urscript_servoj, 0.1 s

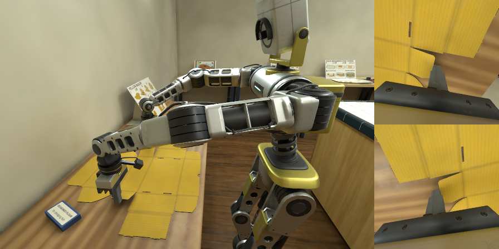R joints 89 16 -117 53 -74 68 -145, 575 -159 43, 0 -1 -100, 2 100 -1, 0. L joints 90 22 -120 51 -70 67 -156, 582 225 42, 0 1 -100, 2 100 1, 0. Torso joints 468. Base. Camera 302 670 517, 9 -91 -40, -100 -9 -1
servoj([1.5487, 0.2863, -2.0466, 0.9205, -1.2884, 1.1819, -2.5347]) # right
rq_move(255) # right
servoj([1.5622, 0.3814, -2.1013, 0.8836, -1.2291, 1.1699, -2.7233]) # left
rq_move(255) # left
set_torso([0.468])
set_base([0.000, 0.000, 0.0000])

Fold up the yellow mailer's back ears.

servoj([1.5575, 0.2887, -2.0379, 0.9262, -1.2815, 1.1890, -2.5373]) # right
rq_move(254) # right
servoj([1.5718, 0.3839, -2.0926, 0.8898, -1.2222, 1.1795, -2.7261]) # left
set_base([0.000, 0.000, 0.0005])
